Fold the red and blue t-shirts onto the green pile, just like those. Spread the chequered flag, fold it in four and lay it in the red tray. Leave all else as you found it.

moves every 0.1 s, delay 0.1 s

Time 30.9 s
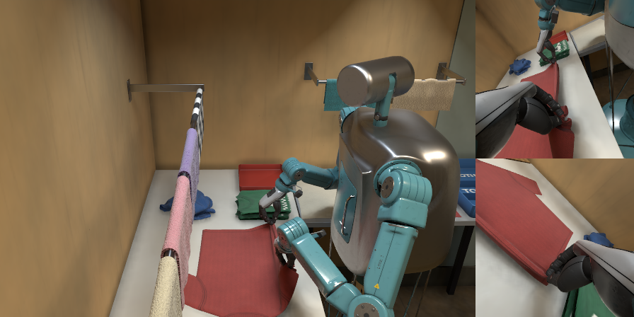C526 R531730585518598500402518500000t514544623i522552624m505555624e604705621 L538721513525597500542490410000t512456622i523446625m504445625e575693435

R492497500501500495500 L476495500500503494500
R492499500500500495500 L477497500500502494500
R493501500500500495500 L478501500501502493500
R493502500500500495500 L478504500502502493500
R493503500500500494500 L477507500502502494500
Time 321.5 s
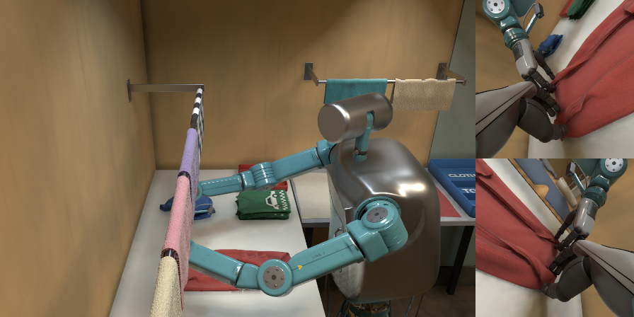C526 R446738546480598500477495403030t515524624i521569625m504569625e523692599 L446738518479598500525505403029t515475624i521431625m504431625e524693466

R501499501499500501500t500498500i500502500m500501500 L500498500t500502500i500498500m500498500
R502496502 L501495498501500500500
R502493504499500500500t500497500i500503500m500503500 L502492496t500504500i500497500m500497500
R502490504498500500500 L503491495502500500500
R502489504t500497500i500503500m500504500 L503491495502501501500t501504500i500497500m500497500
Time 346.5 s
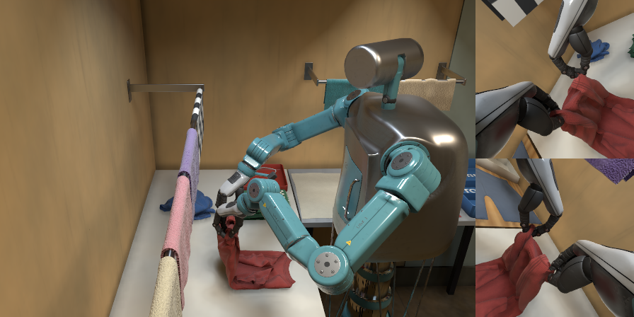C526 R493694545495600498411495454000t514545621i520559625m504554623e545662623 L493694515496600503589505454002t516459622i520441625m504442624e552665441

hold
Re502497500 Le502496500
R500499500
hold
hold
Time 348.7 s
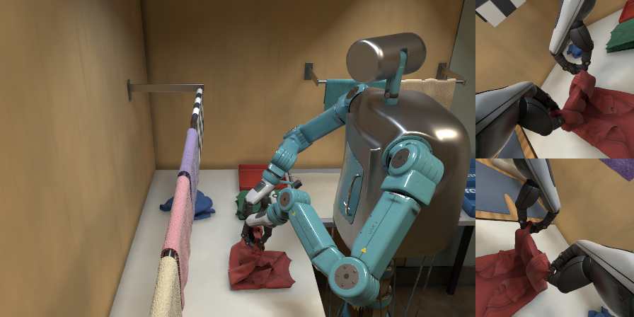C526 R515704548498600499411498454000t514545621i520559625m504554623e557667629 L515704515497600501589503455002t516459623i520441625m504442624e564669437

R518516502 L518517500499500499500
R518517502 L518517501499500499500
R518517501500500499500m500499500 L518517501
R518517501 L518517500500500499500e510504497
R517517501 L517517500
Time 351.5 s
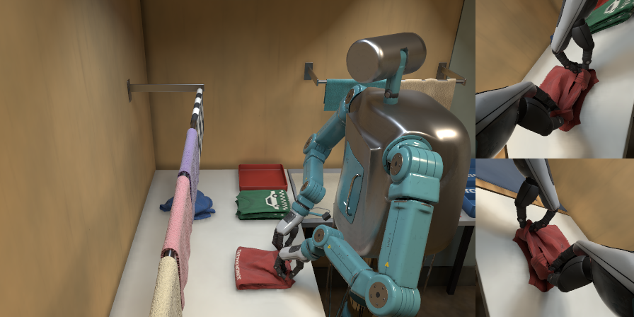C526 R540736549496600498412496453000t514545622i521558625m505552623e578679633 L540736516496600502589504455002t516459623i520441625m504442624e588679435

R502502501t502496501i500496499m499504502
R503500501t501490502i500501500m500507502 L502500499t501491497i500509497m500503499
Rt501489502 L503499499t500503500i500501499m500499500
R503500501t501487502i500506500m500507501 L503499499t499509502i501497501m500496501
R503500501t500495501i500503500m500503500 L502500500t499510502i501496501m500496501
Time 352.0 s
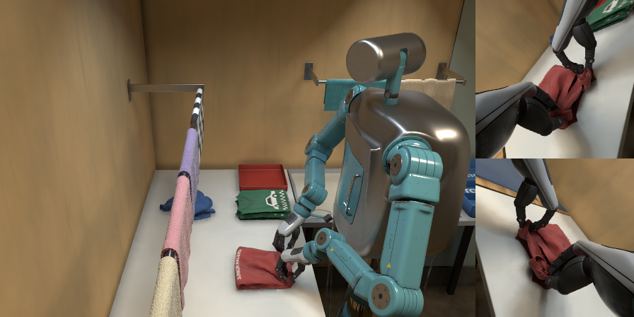C526 R541737550496600498411495454006t515537624i521559625m504558625e579679634 L541737516495600502589505455003t516460623i521441625m504441624e588679434

R503500501t500494500i500506500m500506500 L503500500t499513501i501492501m500494501
R503499500t500499500i500502500m500503500 L503500500t500505500i500497500m500497500
Rt500496500i500505500m500505500 L502500499t500504500i500496500m500496500
R502500500t500498500i500502500m500502500 L502500499
R505500501t500497500i500503500m500503500 L505499499t500502500i500497500m500497500
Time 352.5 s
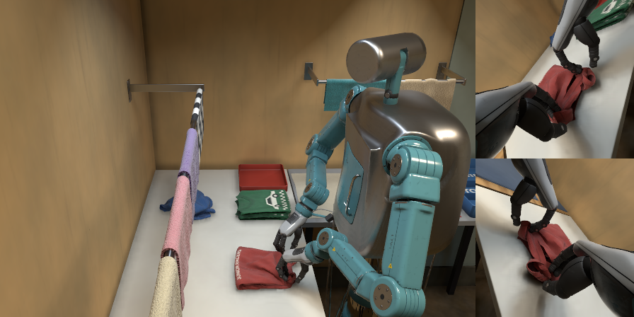C526 R542736550496600498411495454021t515529625i521565625m504565625e580679634 L543737515495600502589505455022t515472624i521435625m504435625e589679434

R508499502t500497500m500502500 L508499499t500502500m500498500e501498498
R511498502t500497500i500502500m500503500 L511498499i500498500m500498500
R513496502t500497500i500502500 L513496498t500503500i500498500m500498500
R513490501t500497500i500503500m500503500 L513490499i500498500m500498500
R510484501 L511484500t501503500i500498500m500498500
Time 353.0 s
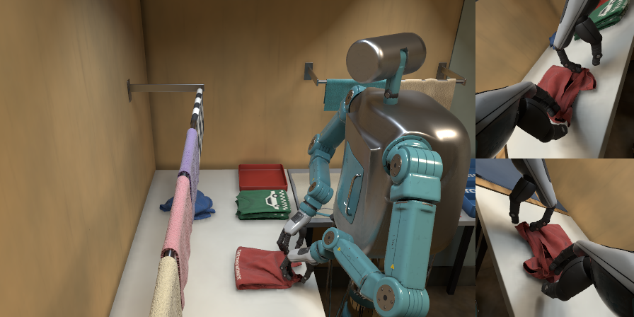C526 R547736551496600498412495454029t515525624i521568625m504569625e583679635 L547736515495600502589505455029t515475624i521431626m504431625e591678432

R506480500t500498500i500502500m500502500 L506480500m500498500
R500478500 L500479500
R491478499e487495500 L491478500499500499500
R484480499 L484480501
R478483498501500499500 L478482502
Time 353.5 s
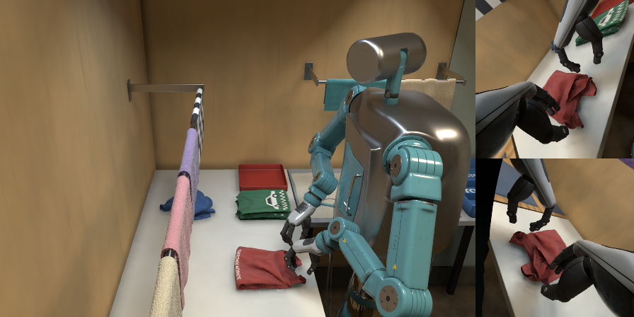C526 R548725551496600498411495454034t515522624i521571625m504571625e581678636 L549726515495600502589505456034t515478624i522429626m504429625e591677431

R476486498 L475485501
R475490499 L475490500500500499500
R475493499500500499500 L476494500
R476496499 L477496501499500499500e481496504
R476497499500500499500 L476497501499500499500
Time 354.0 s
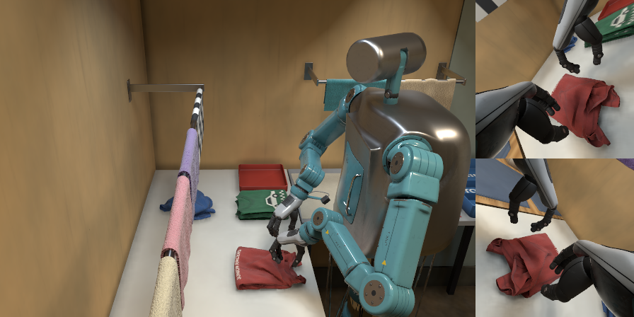C526 R536719550497600499411497454034t515522624i521571625m504571625e573675635 L537719515497600501589503455034t515478624i522429626m504429625e582676433

R476498499501500499500 L475498500
R476498499 L475499500500500499500
R475499499500500499500e485493495 L475499500500500499500
R475499499500500499500 L476499500500500499500
R479499499 L479499500
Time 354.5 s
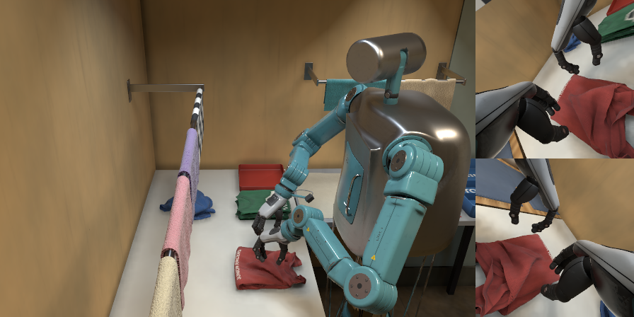C526 R524718550499600499411499454034t515522624i521571625m504571625e566672632 L524718515499600500589501455034t515478624i522429626m504429625e573674436

R483500499 L483499500
R488500500501500500500 L488499500500500500500
R492500500 L491500500
R496500500500500500500
hold
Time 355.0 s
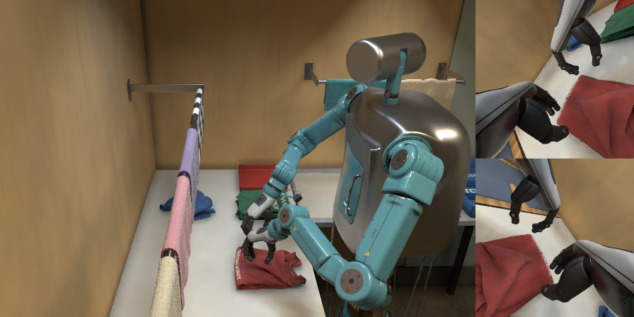C526 R515718550500600501411500454034t515522624i521571625m504571625e561670630 L516718516500600500589500455034t515478624i522429626m504429625e569673438

R500500500
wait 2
R497501500 L497501500
R493502500 L492503500
R486506501500501500500 L485506500499499500500
R481509501500502500500 L479509500
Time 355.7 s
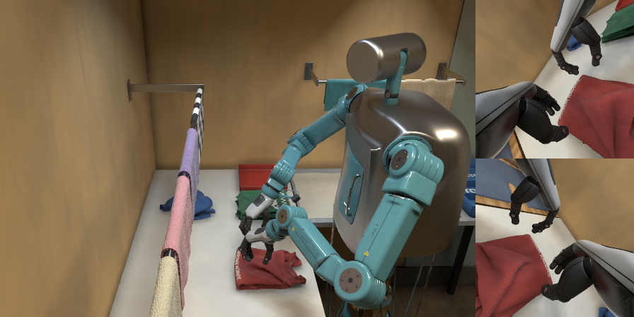C526 R514718549500600500411500454034t515522624i521571625m504571625e561670630 L514718515500600500589500455034t515478624i522429626m504429625e568673438

R479513501 L478513500500498500500
R480515500500502500500 L479515499
R483518501 L482517499500499500500
R487519500 L485519499500499500500
R490521500500501501500 L490521500
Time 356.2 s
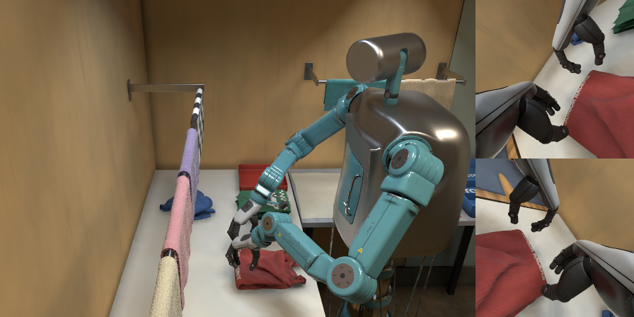C526 R504725550501600500410501456034t515522624i521571625m504571625e559671626 L503725515500600499591499458034t515478624i522429626m504429625e565674443

R493522500e500503493 L493523500e499503507
R496520500 L495520500
R497516500 L497515500
R499510500 L500510500
R500504500
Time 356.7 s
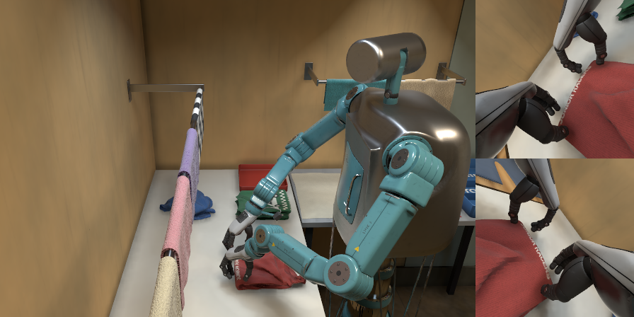C526 R500735550500600501410500457034t515522624i521571625m504571625e559673622 L499735515500600499591499458034t515478624i522429626m504429625e564675447

hold
hold
hold
R500501500 L500501500
R500503500 L499504500
R500505500 L499506500
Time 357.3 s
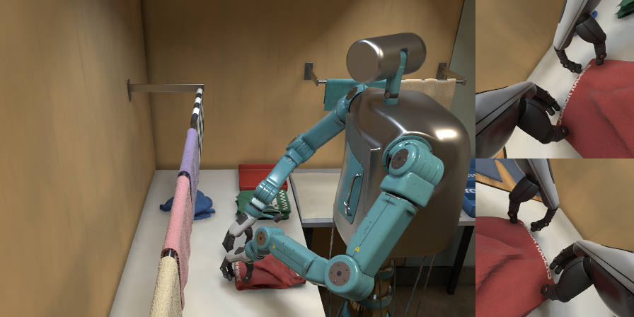C526 R500737550500600500410500457034t515522624i521571625m504571625e559673622 L500737515500600499591500458034t515478624i522429626m504429625e565676447

R500506500 L500506500
R500507500499500499500 L500506500
R500507500 L500506500501499500500
R500506500 L500507500t499500500
R500506500 L500507500
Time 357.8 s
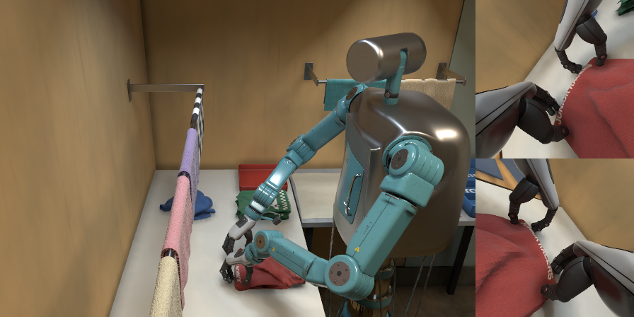C526 R500740550501600499410500457034t515522624i521571625m504571625e560674621 L499740515500600500591500459034t515477624i522429626m504429625e565676448

R500507500 L500507500
R500500500 L500500500
hold
Rt501500500
Lt501501501
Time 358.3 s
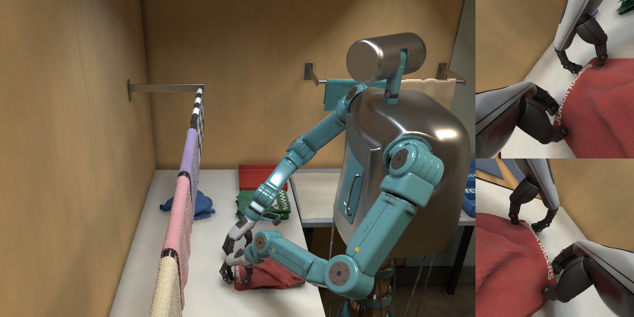C526 R500740550501600500410501457034t515522624i521571625m504571625e560674621 L499740516500600500591500459034t514478624i522429626m504429625e565677449

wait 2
Lt501500500
L501502499
R501502500
hold
R501503500t501502500i500497500m500497500 L501502500t500498500i500502500m500503500
Rt501504499m500498499 L502503500t500495499i499503499m500501499
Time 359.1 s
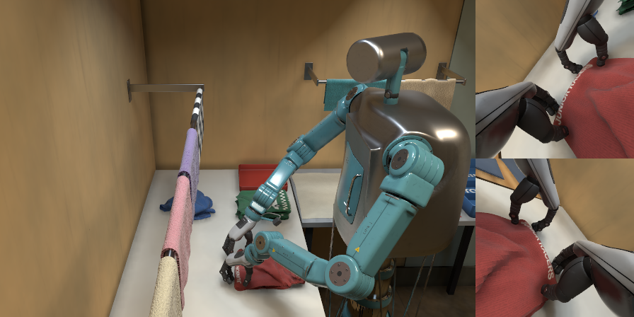C526 R500740550501600500410500457034t515523624i521571625m504571625e560674621 L499740515500600500591500459033t515477625i522429626m504429625e565677449

Rt501513497i500491498m500496499 Lt500498500i500502500m500502500
Rt502521494i500487496m500494498 Lt501496500i500502500
R500502500t502518496 Lt501493499i500504499m500502500
R500502500t501509498i500495499 L500503499t502489497i500507498m500504499
R500502500t500500501i500500501m500499501 Lt501492498i500505499m500503499
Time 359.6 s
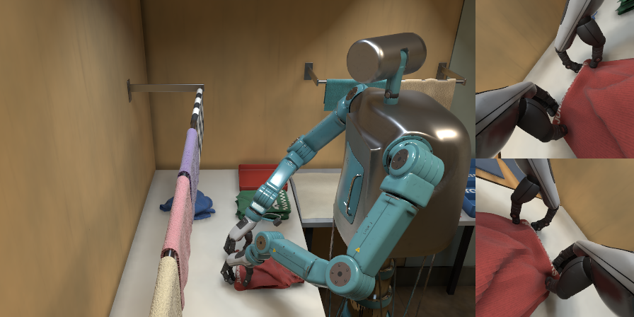C526 R501741550501600500410501457009t516538621i521560623m504565623e560675621 L500740516500600500591500459027t515474624i521433625m504431625e565677449

R499502500t500497501i500501501 Lt501497500i500502500m500501500
R499503500t499496502 Lt500501501i500499501
Rt499496502i500500501 Lt500502501
Rt499495502i500501501
R501503501 L500503500
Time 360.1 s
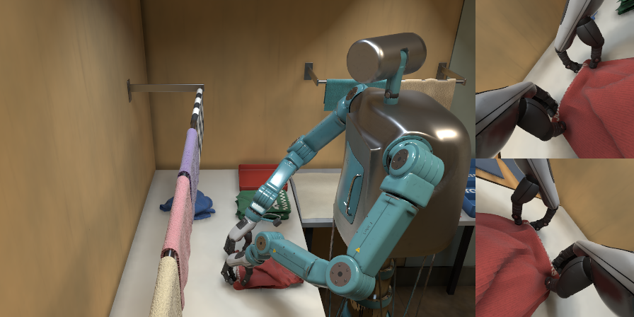C526 R500741550500600499410500457012t516537622i521562624m504564624e560675620 L500741515500600500591500459020t515469623i521435625m504433625e566677449

Lt500500501i500501500m500501500
Rt499495501i500501500 Lt500498500i500503500
Rt499495502i500500501m500499501 L501502499t500495499i499504499m500503500
Rt500498501i500498500m500500501 Lt501488496i499509497m500505499
R502503501t500504499i499494498m500498499 L501503499t502483494i499512496m500507498
Rt500508498i499492497m500496498 Lt502486495i500509497
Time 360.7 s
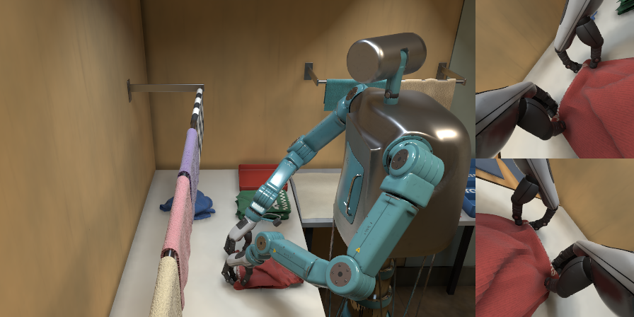C526 R500741550500600499410500457013t516536623i521563626m504564625e560675620 L500741515500600500591500459013t515466623i521439624m504436625e566677448

Rt500508498i500492498 Lt501488496i500508498m500504499
Rt501514495i500489496m500495498 Lt501487496i500509497m500503499
Rt502515494i500488495m500495498 L500502499t501486495i499510497m500504499
R500504501i499488496 Li499511496m500504499
R500503501m500496499 L500503499t502486495m500505499
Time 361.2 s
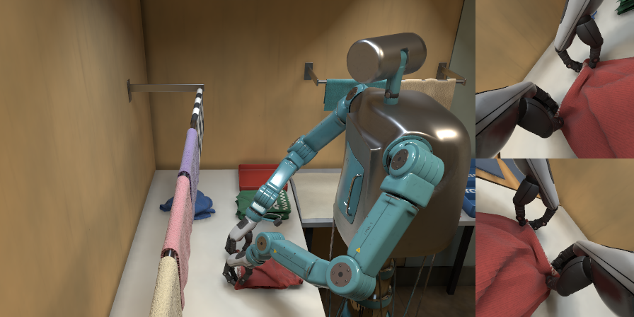C526 R501741550500600499410500457005t516540622i521559624m504560623e561675621 L500741515500600500591500459004t516460622i521441624m504441623e566677448

Rt502515494i499488496 Lt502485495i500512496
R501503501t502516494i499487495m500495499 L501503499t502485494i500513496
Lt502484493m501505498
L501503499i499514495
Ri500486495m501495498
R501504501 L501503499
Rt502516493 Lm500505498
R502503501 L502503499
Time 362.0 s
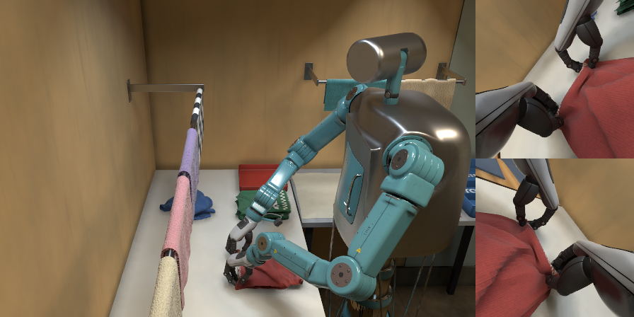C526 R501741550500600499410500457004t516540622i522559625m505559624e561675621 L501741515500600501591500459002t516459622i520442625m505442624e566677448

hold
Ri498486495 Lt502484494
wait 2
Rt502517494 Lt502483493m500506498
L501502499i500515495
R501500501m500494498 L501500499
R500496501501500500500t502517493i499485494 L501496498
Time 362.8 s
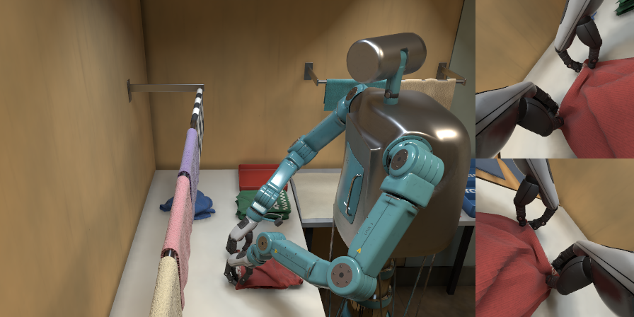C526 R502741550500600499410500457004t516541623i521560625m505559624e561675621 L501741516500600501591500459002t516459622i521442625m504442624e566677448

R500491501m500493498 L501491498499500500500t502482493i499515494m500506498
R499485501i500484494 L501485499
R500478501t502518492 L502479499i498515494
R500474501500500501500 L503475499500501500500t501481492i498516494m501507497
R502472501m500493497 L504472499
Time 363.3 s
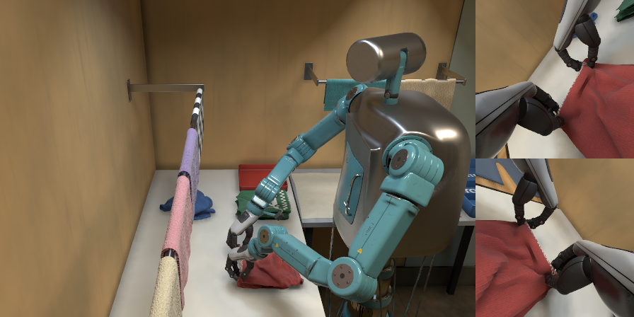C526 R502733550500600500410500457004t516540623i522559625m504559625e560673623 L502733515500600500591500459002t516460623i521442625m504443625e566676446

R503471501500500501500 L505471499500500501500
R505471501 L506471499
R507472501500500501500 L506472499500500501500
R507472501e496491509 L506472500
R507471501499500501500e495490508 L506472500500500501500
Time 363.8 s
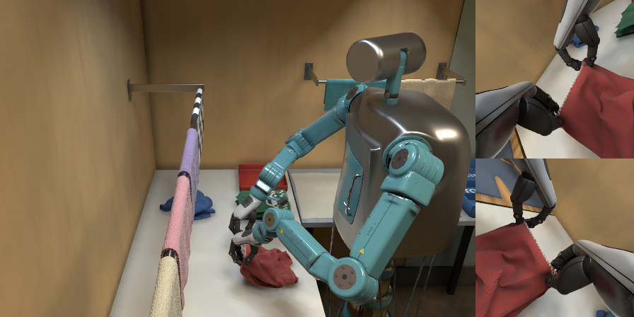C526 R504718550498600500410498457004t516540623i522559625m504559625e559670627 L505718515498600500591502458002t516460623i521442626m505444625e565673442

R507471501 L506471500501500501500
R507472500499500501500 L507471500501500501500e494491493
R506472500 L506471499
R506471501500500501500 L506472499500500501500
R506471501500500501500 L506471500501500502500
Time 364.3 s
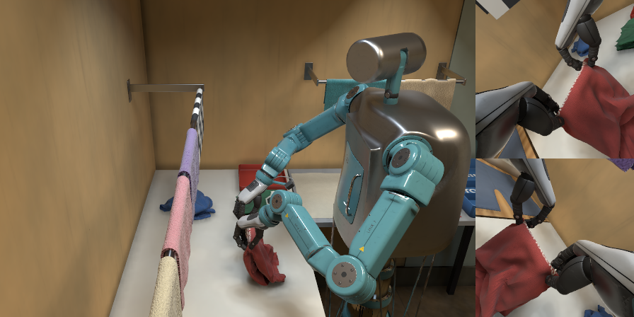C526 R508702551495600498410495457004t516540623i523559625m504559625e556665631 L508702515496600501591505458002t516460623i521442626m505444625e562668438

R506471501499500502500 L506471500
R506471500 L506471500500500501500
R506472500499500501500 L506472500500500501500
R505472500499500502500 L506472500501500502500
R505473500e491489501 L505473500
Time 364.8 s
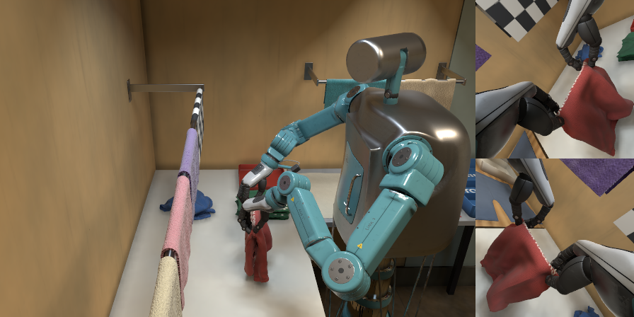C526 R511688551493600497410492457004t516540623i523559625m504559625e554663631 L511688515493600503591508459002t516460623i521442626m505444625e560666438

R505477500500500501500 L505477499
R504482501500500501500 L504482500500500501500
R503487500 L503487500
R502490500 L502491500
L500495500
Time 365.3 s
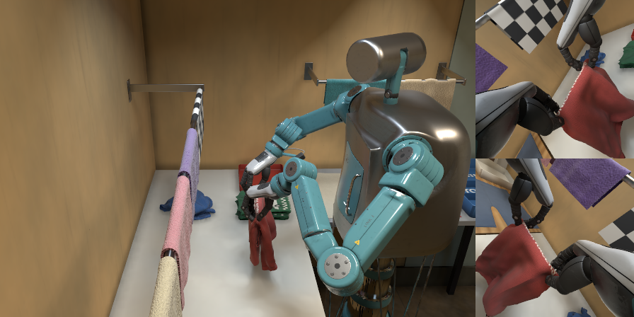C526 R513678551491599496410490458004t516540623i523559625m504559625e551658631 L513678515491600503591510459002t516460623i521442626m505444625e556663438

hold
hold
hold
hold
hold
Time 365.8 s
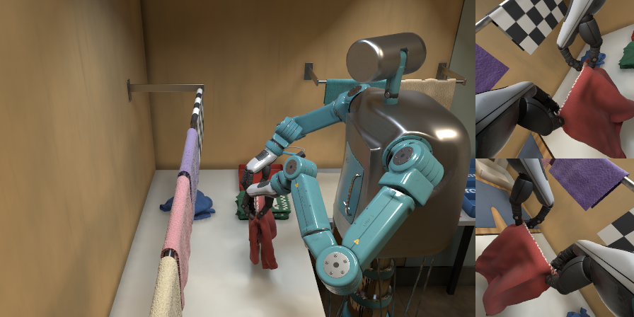C526 R513677551491599496410490458004t516540623i523559625m504559625e550658631 L513677515491600503591510459002t516460623i521442626m505444625e556662438

hold
hold
hold
hold
hold
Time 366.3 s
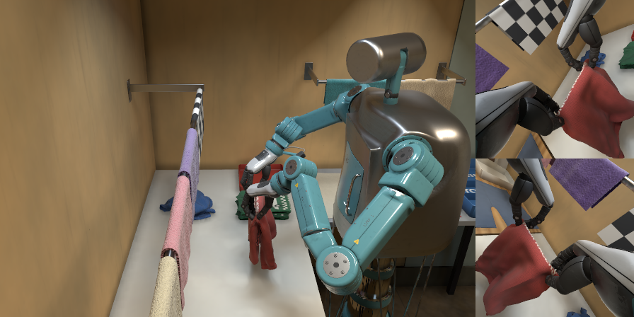C526 R513677551491599496410490457004t516540623i523559625m504559625e550658631 L513677515491600503591510459002t516460623i521442626m505444625e556662438

hold
hold
hold
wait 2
Re506513494
R500499500e512525487
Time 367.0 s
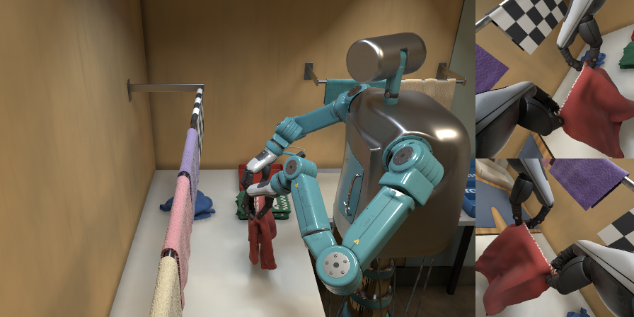C526 R513677551490599496410490457004t516540623i523559625m504559625e551660630 L513677515491600503591510459002t516460623i521442626m505444625e556662438

Re515530482
Re516528480
Re516526479
Re511517485
hold
